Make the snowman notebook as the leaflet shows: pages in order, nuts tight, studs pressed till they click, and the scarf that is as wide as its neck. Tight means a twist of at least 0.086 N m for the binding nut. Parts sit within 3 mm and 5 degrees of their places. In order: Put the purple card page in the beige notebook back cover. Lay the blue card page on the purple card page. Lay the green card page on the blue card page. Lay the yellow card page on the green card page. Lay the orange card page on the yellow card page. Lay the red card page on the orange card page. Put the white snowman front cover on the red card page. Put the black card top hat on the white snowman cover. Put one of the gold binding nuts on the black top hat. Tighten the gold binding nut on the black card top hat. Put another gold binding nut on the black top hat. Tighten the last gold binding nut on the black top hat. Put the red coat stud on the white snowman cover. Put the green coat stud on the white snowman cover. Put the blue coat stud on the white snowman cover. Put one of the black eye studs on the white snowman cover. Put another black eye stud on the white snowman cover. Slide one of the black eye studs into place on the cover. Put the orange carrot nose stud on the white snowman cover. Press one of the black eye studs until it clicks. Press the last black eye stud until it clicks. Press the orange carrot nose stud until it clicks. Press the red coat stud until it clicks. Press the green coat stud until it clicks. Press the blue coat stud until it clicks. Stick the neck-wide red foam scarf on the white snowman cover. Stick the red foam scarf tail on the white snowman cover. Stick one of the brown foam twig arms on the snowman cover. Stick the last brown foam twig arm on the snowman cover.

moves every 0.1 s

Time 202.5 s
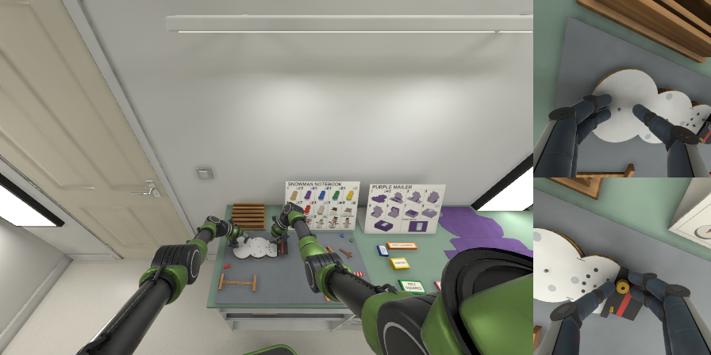C543 R515735373501600502584498554019t500482645i512517647m488517647e542647300 L463736370520598505595479523028t500523645i512478647m488478647e438628297

R500497496501417500500
R501497495502417499500
R501497495502416498500
R502498496501416496500
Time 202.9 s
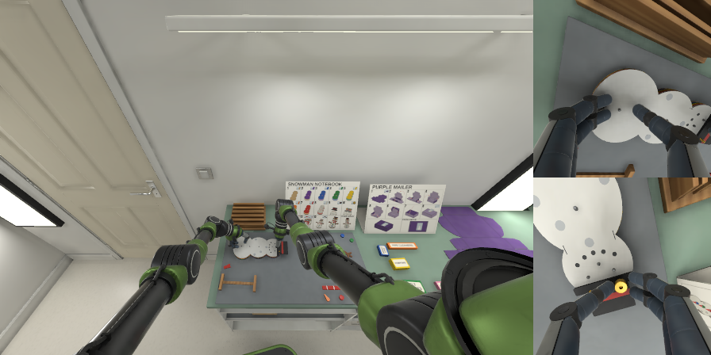C543 R515735373498600506511494599019t500481645i512517647m488517647e536636312 L463736370520598505595479523028t500523645i512478646m488478646e438628297

R502497497500416495500
R502497498499417495500 Lm500495502
R502497499498417495500t500501500
R501498499497417495500
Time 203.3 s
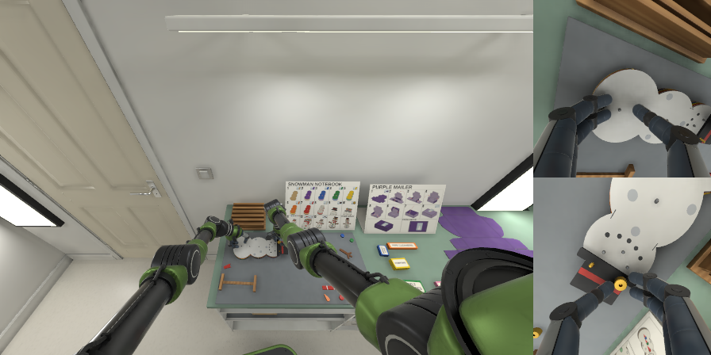C543 R515734373498600504430495571019t500481645i512517647m488517647e529634312 L463736370520598505595479523028t500523645i512478646m488478646e438628297

R501498500496417495500
R501498500497416496500
R501498500499416497500
R501499499500416498500
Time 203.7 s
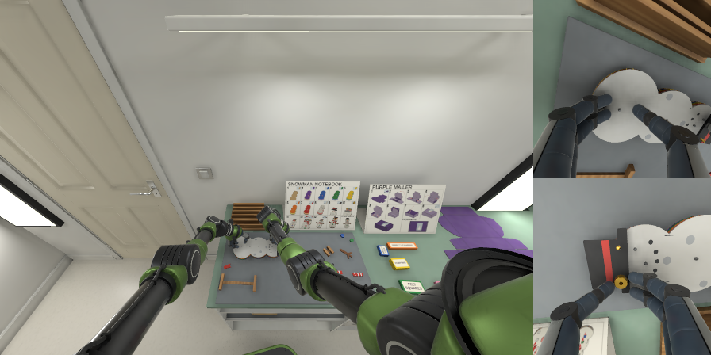C543 R515734373499600499401499490019t500481645i512517647m488517647e529645299 L463736370520598505595479523028t500523645i512478646m488478646e438628297

R501499499501417499500
R500499500501417499500
R500499500502418500500
R500499501502422500500
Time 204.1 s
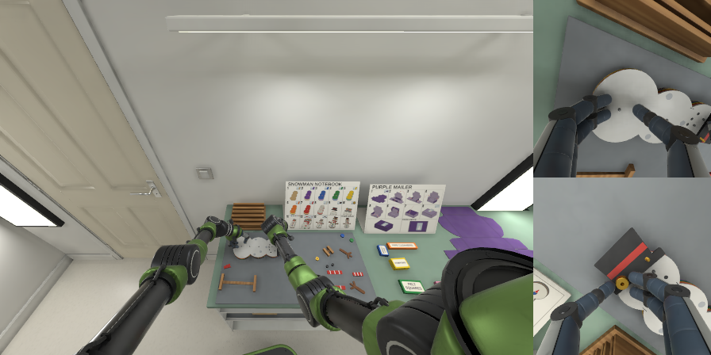C543 R515735373500600497445498417019t500482645i512517647m488517647e535655284 L463736370520598505595479523028t500523645i512478647m488478647e438628298

R500500501503428501500
R500500502503443501500 Li500497501
R500500502503464501500
hold
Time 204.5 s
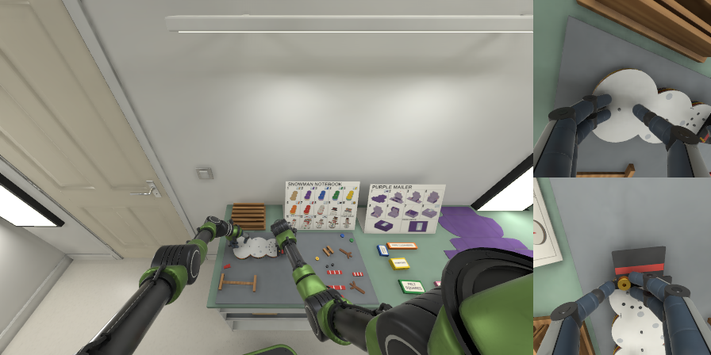C543 R515735374501600499499499400019t500482645i512517647m488517647e540658276 L463736370520598505595479523028t500523645i512478647m488478647e438628298

hold
R499499500
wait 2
R500499499
R500499498t500504500i500499500m500496500
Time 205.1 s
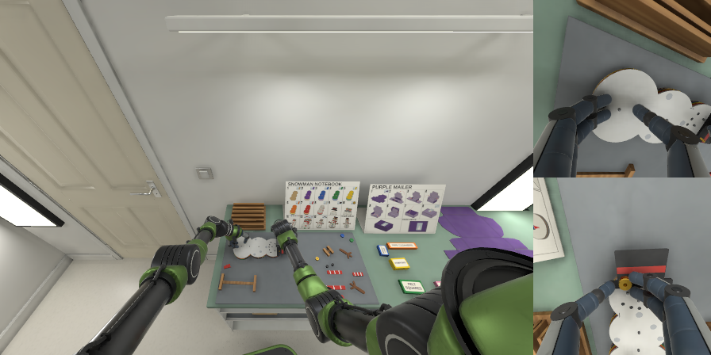C543 R515735374501600500502500400019t500482645i512518647m488517647e541658276 L463736370520598505595479523028t500523645i512478647m488478647e438628298

Rt500505500m500495500
Rm500495500 Li500498501
Rt500505500m500495500
Rt500505500m500499500
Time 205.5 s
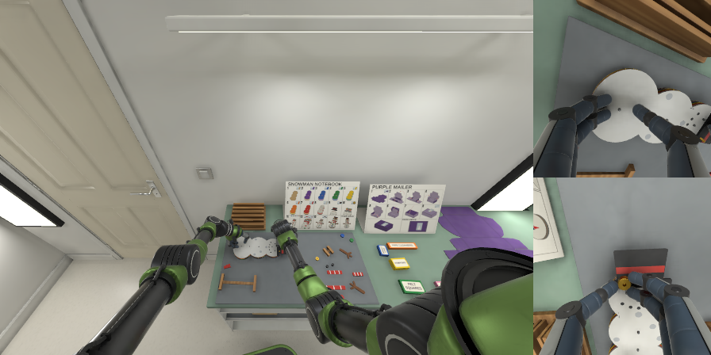C543 R515735374500600500502500400011t500487646i512517647m488513647e541658275 L463736370520598505595479523028t500523645i512478647m488478647e438628298

Rt500502499i500497499m500497499
R501500499500502500500t500504498i500495499m500496498
R501500498500518500500t500502498i500496499
R501500499500536500500t500504498
R501500499500553500500t500505498i500497499m500495498
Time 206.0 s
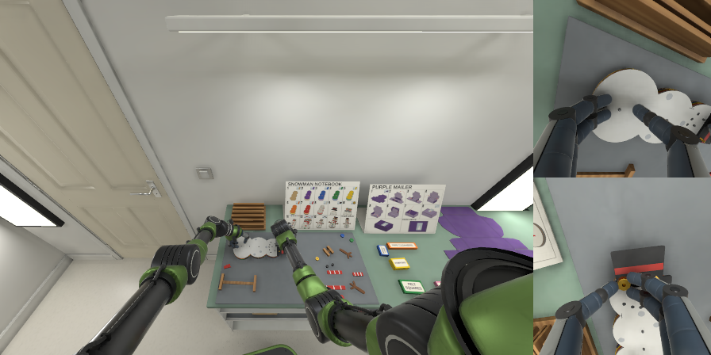C543 R515735373500600500488500401010t500486645i512515647m488512647e540658276 L463736370520598505595479523028t500523645i512478647m488478647e438628298

R501499500501566500500t500506498
R501499499501575499500
R501499500501580499500t500507497i500497499m500495498
R501499500501583498500t500508497m500494498
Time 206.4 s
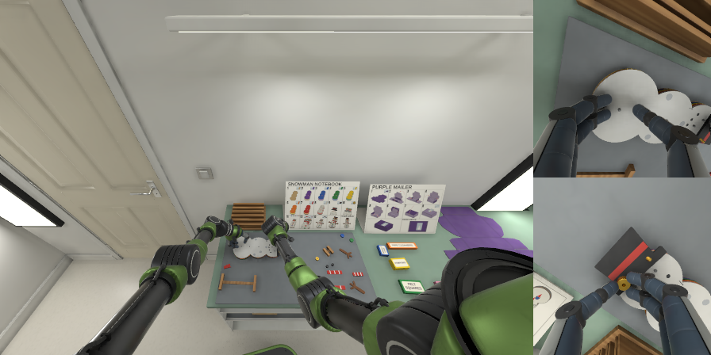C543 R516735373499600500425499434009t500487645i512514646m488512646e535654285 L463736370520598505595479523028t500523645i512478647m488478647e438628298

R500499499501583498500i500496499
R500498498500584499500 Lm500496501
R499498498501583500500i500496498
R499498497502583501500
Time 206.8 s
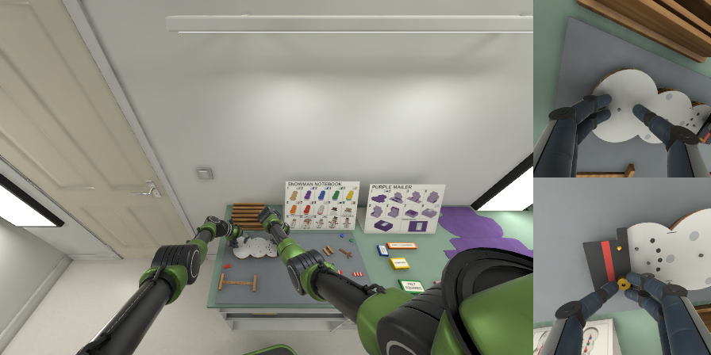C543 R516735373499600501400499506008t500487645i512514646m488510646e528643302 L463736370520598505595479523028t500523645i512478647m488478647e438628298

R499498497502583502500
R498498496502584504500i500497499m500497499
R498498496501584505500
R498498496499584505500
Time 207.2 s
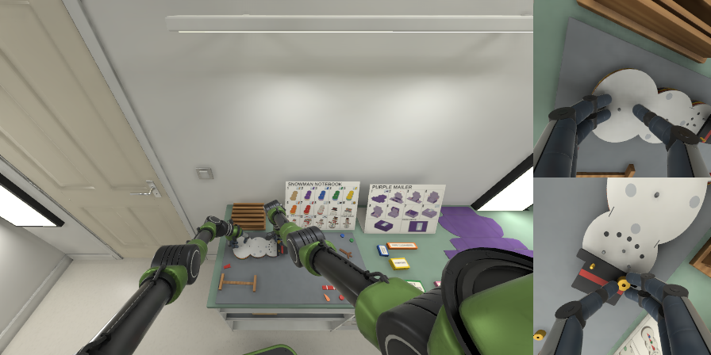C543 R516735373500600506451494587008t500487645i512514646m488510646e529633314 L463736370520598505595479523028t500523645i512478647m488478647e438628297

R497497498497584504500
R497498499496584504500 Li500499500
R497498500496584503500
R497498500496584503500
